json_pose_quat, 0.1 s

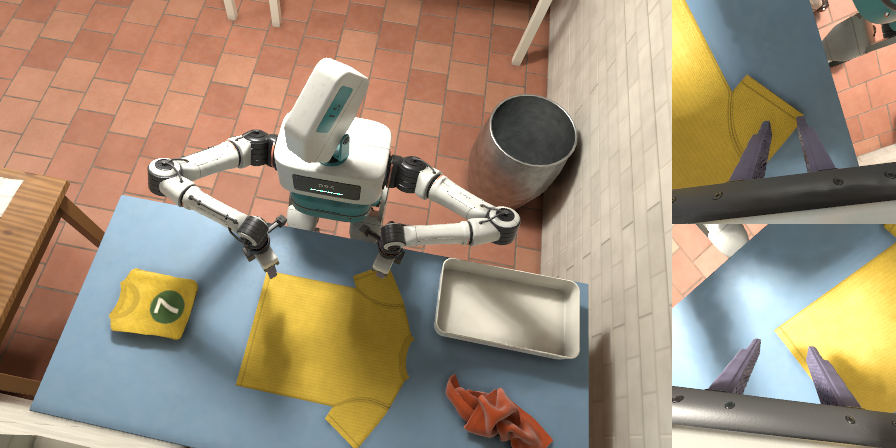R 378 -141 120, 0 0 -100, 71 71 0, 69. L 298 214 57, 0 0 -100, -97 24 0, 38. Base. Camera 826 152 1536, -40 -7 -91, -19 98 1
{"right": {"position": [0.378, -0.141, 0.120], "rotation": [0.001, -0.382, -0.924, 0.000], "gripper": 0.069}, "left": {"position": [0.298, 0.214, 0.057], "rotation": [0.000, 0.616, -0.788, -0.001], "gripper": 0.038}, "base": [0.000, 0.000, 0.000]}

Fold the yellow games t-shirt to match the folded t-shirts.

{"right": {"position": [0.381, -0.136, 0.095], "rotation": [0.000, -0.382, -0.924, -0.001], "gripper": 0.061}, "left": {"position": [0.298, 0.215, 0.048]}}
